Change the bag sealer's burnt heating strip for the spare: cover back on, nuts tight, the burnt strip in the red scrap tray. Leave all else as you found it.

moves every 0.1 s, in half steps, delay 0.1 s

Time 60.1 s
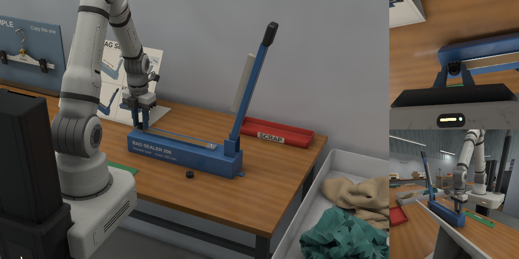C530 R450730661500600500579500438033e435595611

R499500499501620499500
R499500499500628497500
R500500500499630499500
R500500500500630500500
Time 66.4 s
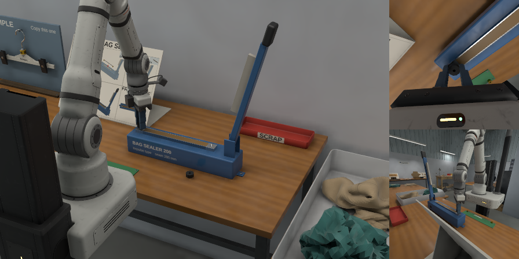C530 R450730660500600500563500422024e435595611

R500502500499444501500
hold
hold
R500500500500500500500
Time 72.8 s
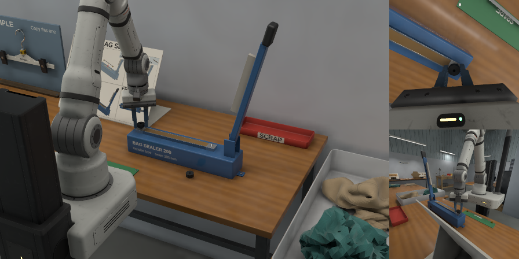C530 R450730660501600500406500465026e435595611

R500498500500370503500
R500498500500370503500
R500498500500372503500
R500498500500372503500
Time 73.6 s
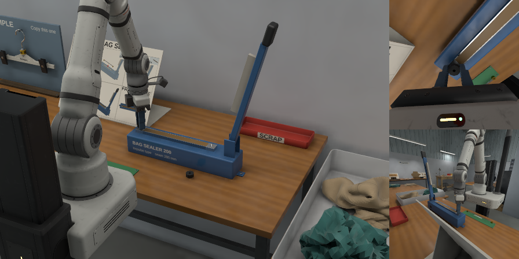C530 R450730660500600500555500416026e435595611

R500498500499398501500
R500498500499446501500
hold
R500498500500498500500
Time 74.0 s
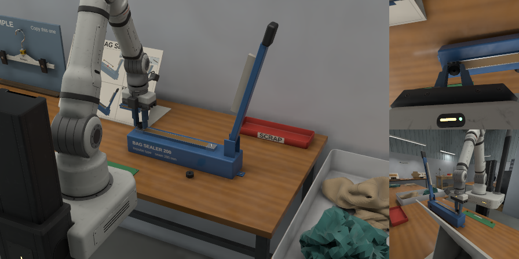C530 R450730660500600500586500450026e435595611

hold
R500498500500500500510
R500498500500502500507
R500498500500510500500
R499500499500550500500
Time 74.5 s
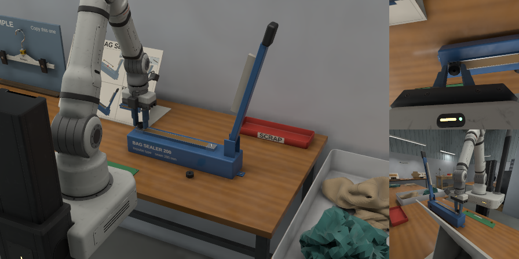C530 R450730660500600500586500449033e435594611

R500500500501594499500
R500500500500622497500
R500500500499628499500
R499500499500628500500
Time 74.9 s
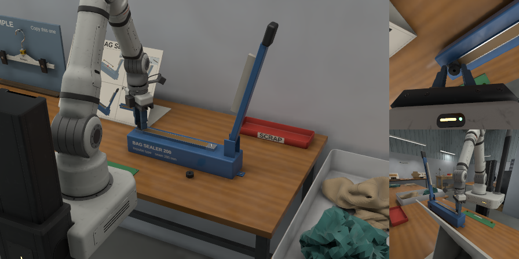C530 R450730660500600500538500407033e435595611

R500500500501628499500
R501500499500628497500
R500500500499628499500
R500500500499630499500
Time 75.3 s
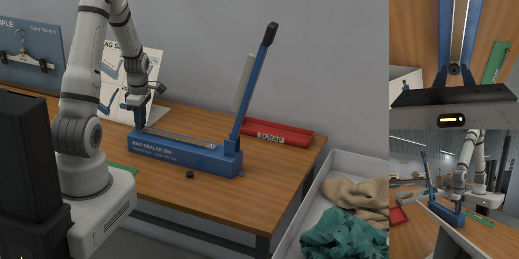C530 R450730660500600500452500412033e435595611

R500500500500630500500
R499500499501628499500
R500500500500628497500
R500498500499628499500
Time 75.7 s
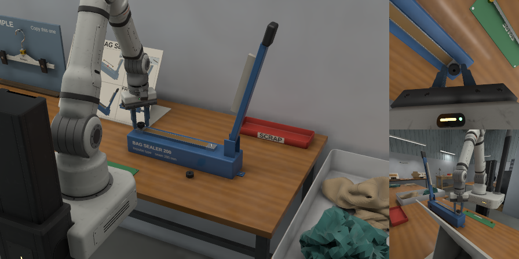C530 R450730660500600500401500483033e435594611

R500500500500630500500
R500500500501630499500
R500500500500628497500
R500498500499628499500
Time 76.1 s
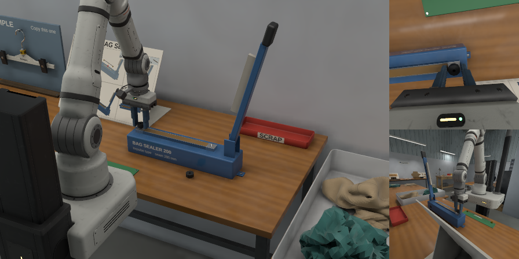C530 R450730660500600500418500558033e435595611

R500500500500628500500
R500500500501630499500
R499500499500630497500
R499498499499628499500
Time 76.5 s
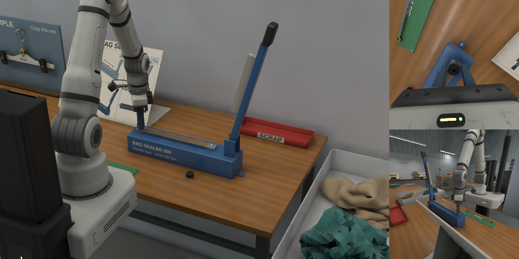C530 R450730660500600500505500600033e435595611

R500498500500628500500
R501500501501628499500
R500500500500628497500
R499500499500628497500
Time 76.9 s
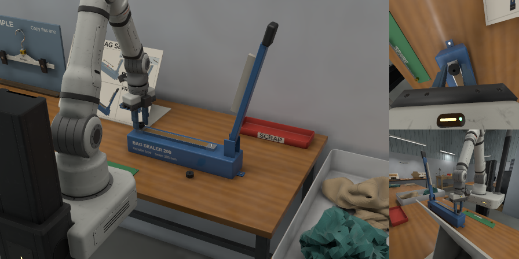C530 R450730661500600500581500559033e435595611

R500500500500622497500
R500500500501580499500
R500500500500534500500
hold
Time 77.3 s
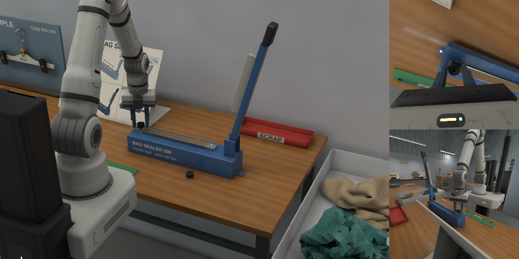C530 R450730660500600500600500496033e435595611

hold
R500500500500498500484
hold
hold
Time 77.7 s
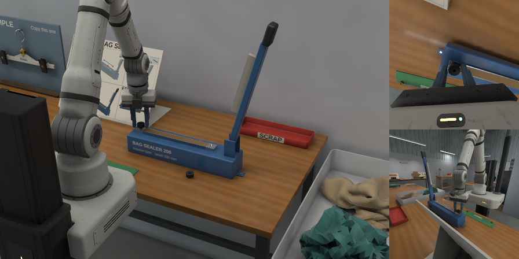C530 R450730660500600500600500494028e435595611

hold
R500498500500492500500
R500498500500452500500
R500498500501408501500
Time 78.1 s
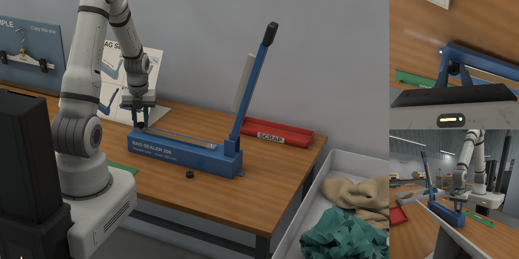C530 R450730660500600500600500506025e435595611

R500498500500382503500
R500498500500378503500
R500498500499376501500
R500498500499376501500
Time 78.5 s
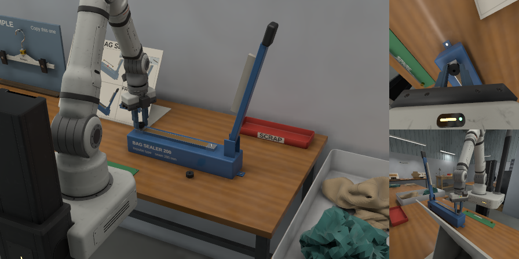C530 R450730660500600500563500578025e435594611

R500498500500376503500
R500498500500376503500
R500498500499376501500
R500498500499376501500
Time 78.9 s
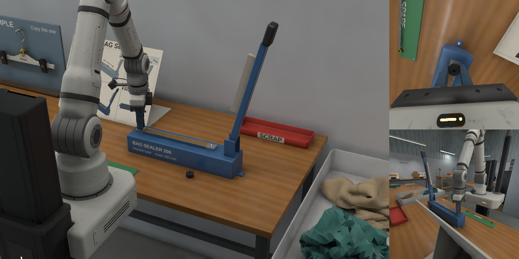C530 R450730660500600500493500600025e435594610

R500498500499376501500
R500498500499376501500
R500496500501376501500
R500496500500376503500
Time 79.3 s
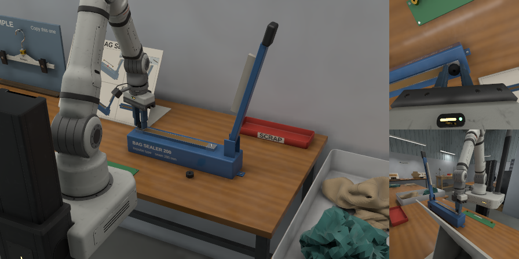C530 R450730660500600500414500550025e435594610

R500496500500376503500
R500494500499376501500
R500494500501376501500
R500494500500376503500
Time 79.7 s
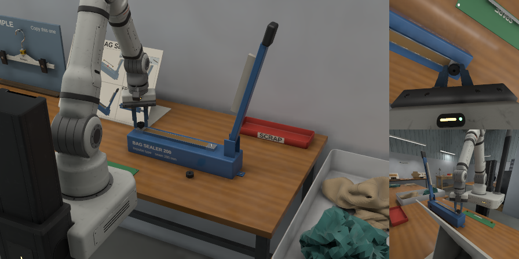C530 R450729660500600500406500467025e435594610

R500496500500376503500
R500498500500384500500
R500498500500424500500
hold
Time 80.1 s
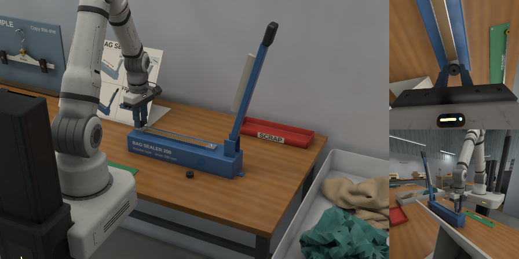C530 R450729660500600500453500412025e435594610

hold
R500500500500500500500
R500500500
hold
R500486497
R498464493
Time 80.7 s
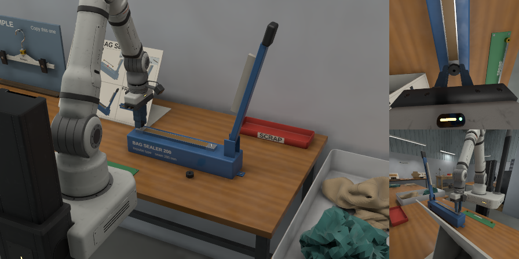C530 R450729660500600500455500411025e435594609

R495456465
R488472425
R484504400
R484536400
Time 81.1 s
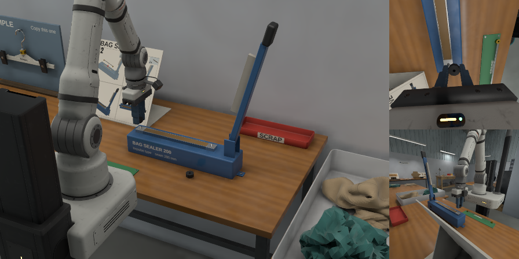C530 R448722651500600500455500411025e432588598

R488568425
R494594462
R497600489
R499590499
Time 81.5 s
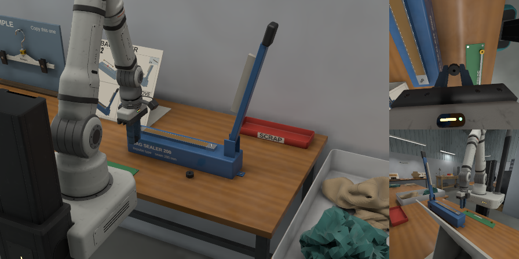C530 R447737638500600499455500411025e437594609

R500570500
R501552499
R500532500
R500514500
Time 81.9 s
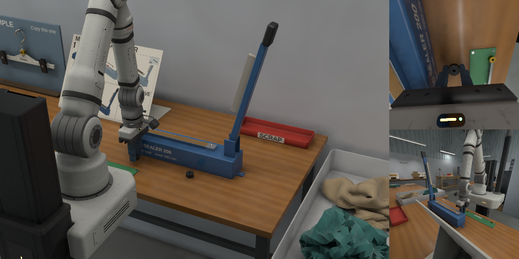C530 R447751638500600499455499411025e440602620

hold
hold
R500500500
hold
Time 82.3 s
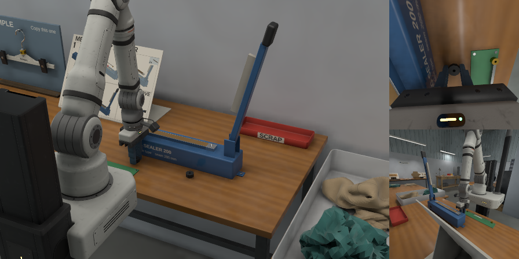C530 R447751638500600500455500411025e440602620

hold
hold
R500500500500500500519
hold
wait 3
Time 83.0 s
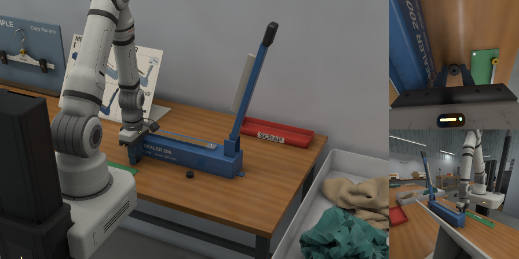C530 R447752638500600500455500411039e440602620

hold
R500488500499500499500
R501462499497500494500
R506430497494498486500
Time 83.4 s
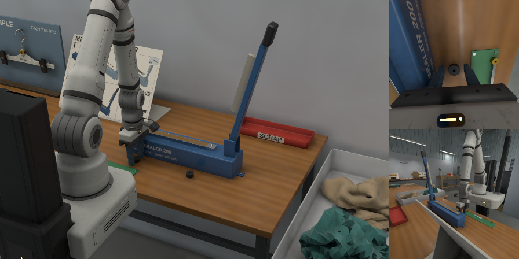C530 R447750638501600499455499411044e439600618

R514402497489498476500
R528396499485498469500
R554410501480500462500
R575432502477500457500
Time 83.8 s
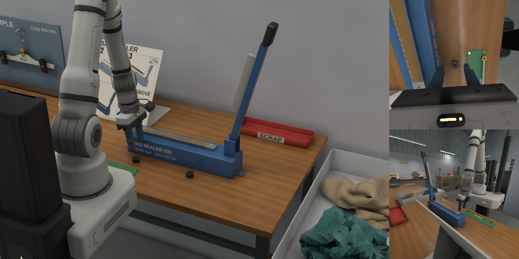C530 R450731638517598492456500410044e430590603

R588452503477500454500
R592464504476498453500
R594468505476500453500
R587478510476500453500
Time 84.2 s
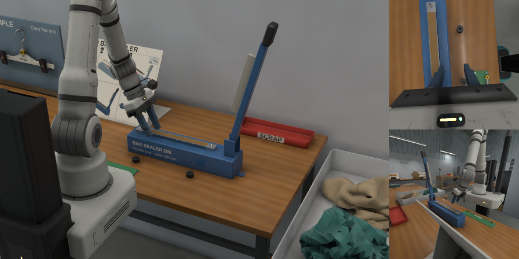C530 R468722638546586477456500410044e431592607

R573500516477500454500
R555522524479498458500
R536534526482498467500
R521532522486500476500
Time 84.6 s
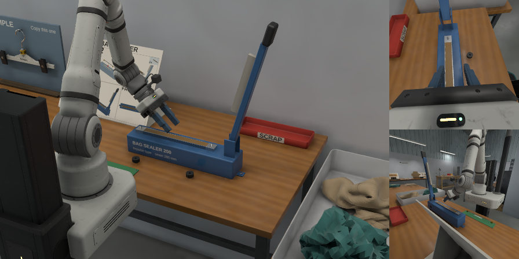C530 R480721641567567467455500410044e432600619

R509520511
R503508503498500496500
hold
R499500499
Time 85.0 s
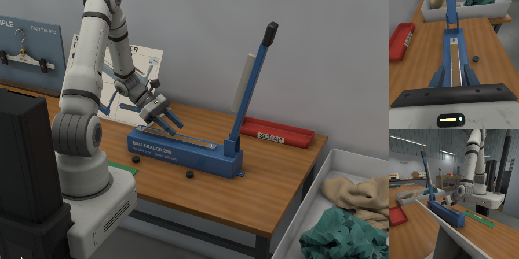C530 R483726644573557463455500411044e433608628

hold
hold
R496516499
R492530500
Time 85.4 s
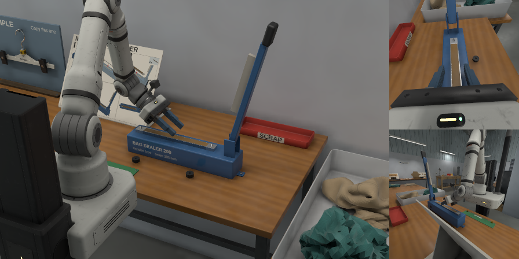C530 R483726644573557464455500411044e433608629

R493536502
R496526502500502500500
R499516499
hold
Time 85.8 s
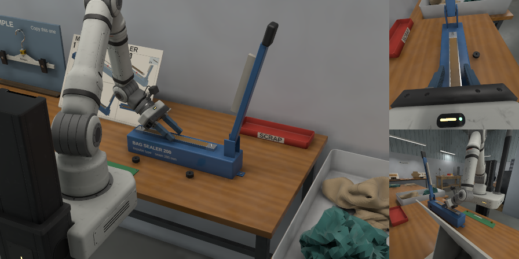C530 R482732644573557463455500411044e433612633

hold
hold
R501500499500500500473
hold
hold
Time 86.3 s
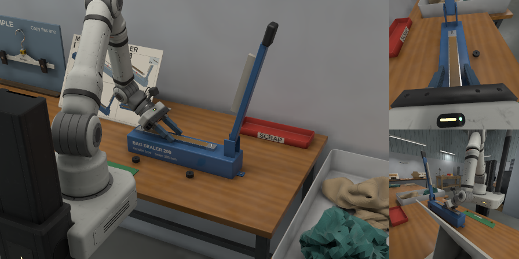C530 R482732644573557463455500411044e433612633

hold
hold
hold
R500486500
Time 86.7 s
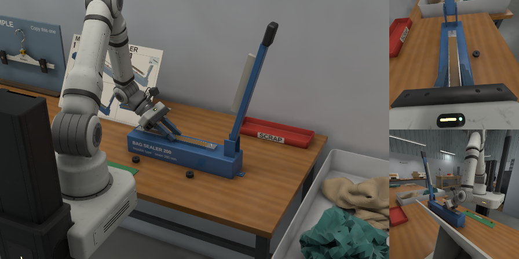C530 R482732644573557463455500411026e433612633

R500464500
R500444500
R500434503
R514452524
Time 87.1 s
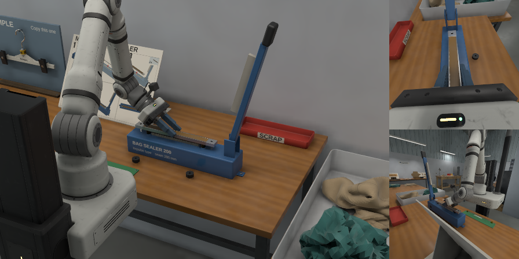C530 R482725644573558463455500411026e432606627

R538488562
R558526593
R566546605
R555560590
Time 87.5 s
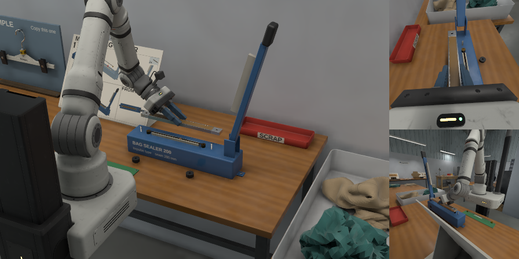C530 R490724657573557462454499411026e437614634

R541580568
R526594543
R512592519
R502576504
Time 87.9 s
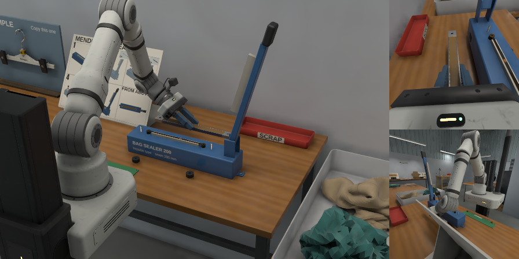C530 R497740670573557462454500411026e442630644

R499556499
R499536499
hold
R499504499
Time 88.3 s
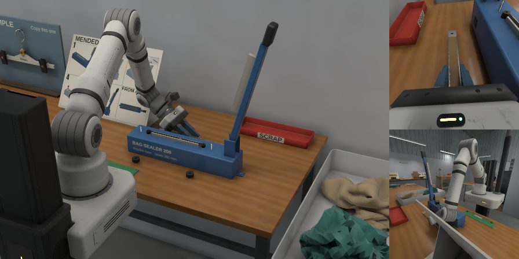C530 R497750670573557463455500411026e443636648

hold
hold
R500500500
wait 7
R500500500500500500514
hold
hold
hold
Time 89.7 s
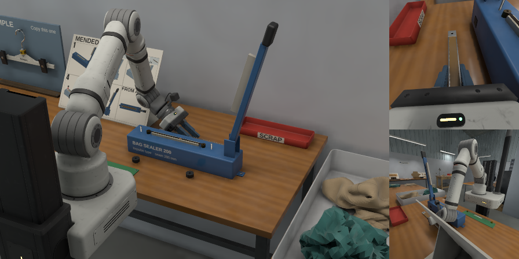C530 R497750670573557463455500411031e443636648

hold
hold
R500492500
R499466499
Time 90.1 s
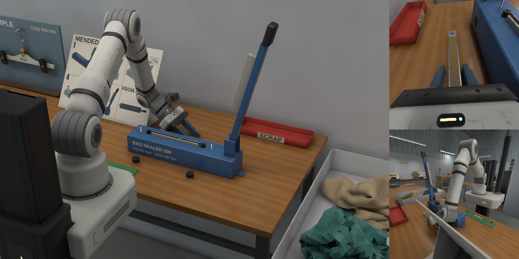C530 R497750670573557463455500411040e443636647

R498434496
R502402486501500501500
R507392466
R516410427502500504500
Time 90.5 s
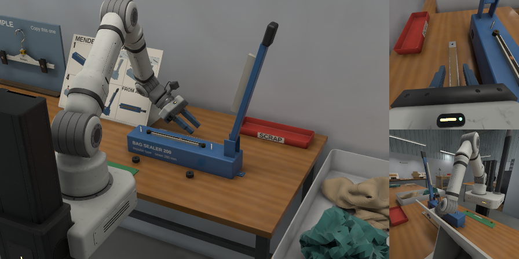C530 R498733667573558463455500411040e442622639

R522438395502500504500
R524458377503500506500
R524468377502502507500
R522478389502502507500
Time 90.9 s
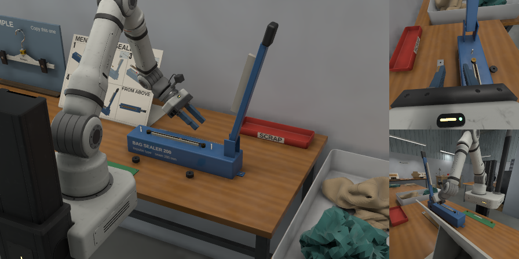C530 R502723648571561465455501411040e444609627

R518492410
R509518446
R502536477500500500500
R500532497
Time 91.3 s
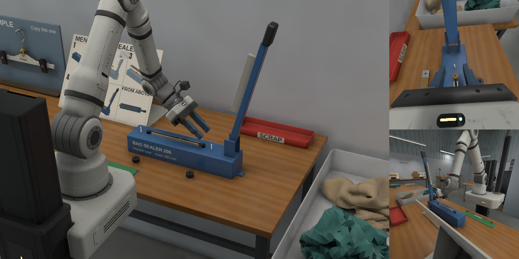C530 R505725632569563465455500411040e448604619

hold
hold
hold
hold
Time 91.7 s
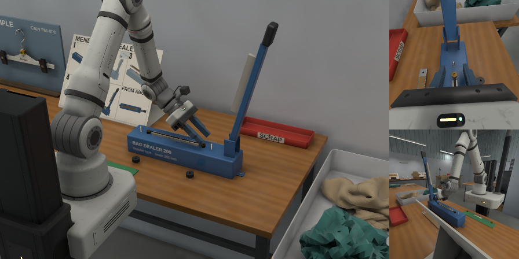C530 R505727632570563465455500411040e449605620

hold
R503514500500502500490
R503528500
R503532500
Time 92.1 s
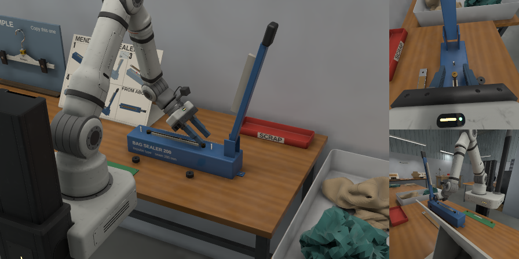C530 R506728632569563464454500411040e449605621

R500524500
R500512500
R500506500
hold
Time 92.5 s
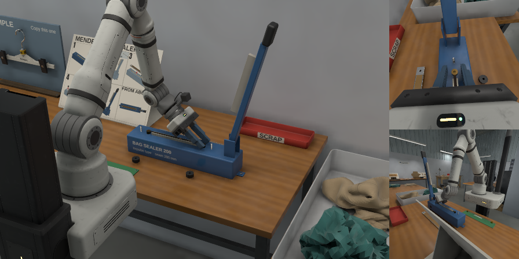C530 R506733632569563464454500411030e451609624

hold
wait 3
R500500500501500501477
hold
hold
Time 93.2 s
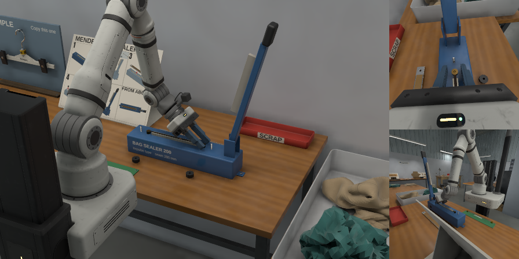C530 R506733632569563465454500411023e451609624

hold
hold
hold
R500490500
R500476500
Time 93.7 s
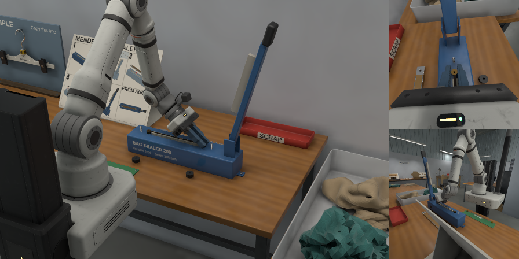C530 R506733632569563465454500411014e451609623

R500460500
R501450501
R526448513
R568456530
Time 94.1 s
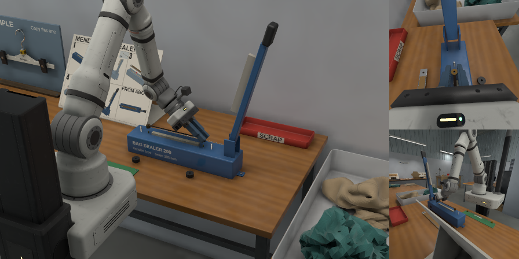C530 R506724633569563465454500411014e449603618

R604468547
R621476555499498499500
R622482557
R624490558
